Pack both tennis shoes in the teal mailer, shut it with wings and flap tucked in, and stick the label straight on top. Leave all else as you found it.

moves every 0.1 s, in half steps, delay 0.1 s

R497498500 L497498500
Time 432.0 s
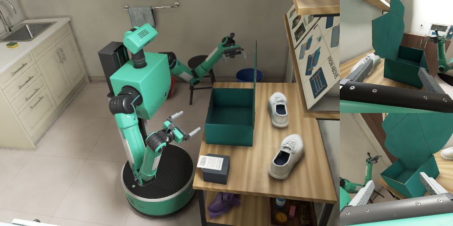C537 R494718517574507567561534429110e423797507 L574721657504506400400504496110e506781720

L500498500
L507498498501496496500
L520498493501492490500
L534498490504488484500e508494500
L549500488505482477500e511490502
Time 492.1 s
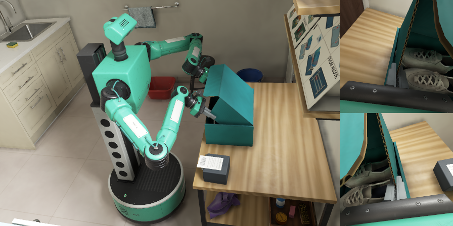C537 R526735537576562480471505405003e454715462 L542736610576562482480496402003e514705712

hold
hold
L500498503
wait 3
R499500501500500500529 L500498500499500501529
hold
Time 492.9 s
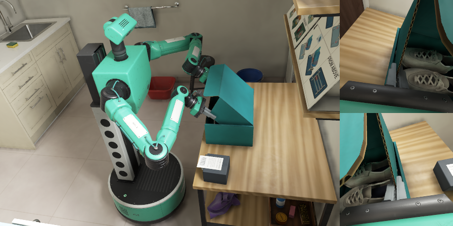C537 R526734537576562480471505405003e454715462 L542736610576563482480496402003e514705713

L497498500
hold
R497496500
L496496502
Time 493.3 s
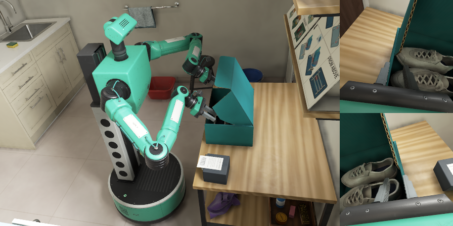C537 R526735537576562480471505405032e454715462 L542735610575563482480495402032e514705713

R489492503500500503500 L490492502
R476484505502500507500 L479484505502500504500
R461472510503498511500 L464474507502500510500
R445462512504498517500 L447464514504500517500
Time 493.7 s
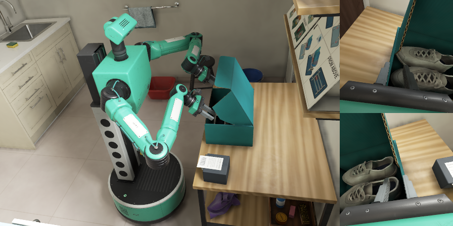C537 R523733538574565481471505405032e454714462 L540733611574565482480495402032e514704713

R438454517505496521500 L446460521505502521500
R441452517505492524500e510444495 L456464527505508521500
R451456515505486524500e499434489 L478478536505516521500
R461458513507478525500e488446486 L503492547504524520500
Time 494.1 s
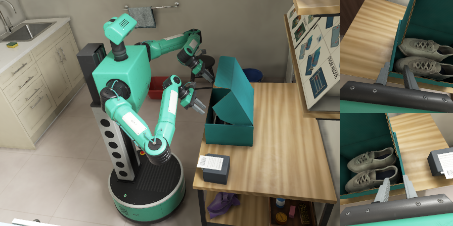C537 R511724541564576486474504403032e456707462 L530726616564575482477496403032e513699715

R471458514508472524500e482468484 L526502551502528518500
R478456512509470522500 L539506552501532517500
R481454512508468521500 L546510547498532514500
R482452514508466518500 L552510544496532510500
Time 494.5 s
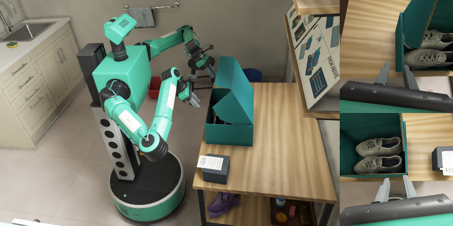C537 R505715544552586502493507400032e453698458 L536727626548583471458493410032e501697732

R487446518509464514500 L554508539496532507500
R490442520509464511500 L557506530493532505500
R494436524509464508540 L563504520490532502500
R500432530507462504540 L568504511487532496500e497506500
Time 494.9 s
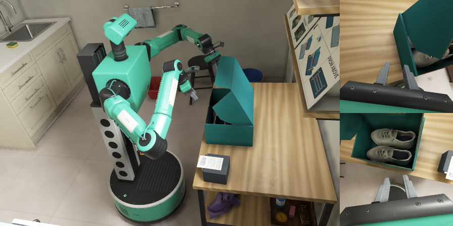C537 R503704548540590520518513403032e453694458 L548729633535584458439486422032e492698740

R509432532507462498540 L575504498487532491468e510506492
R517432535507464493529 L580502487487530488500e525514479
R526438537506464487500 L586498471485530487500
R536444538505464483500 L589498459485532484500
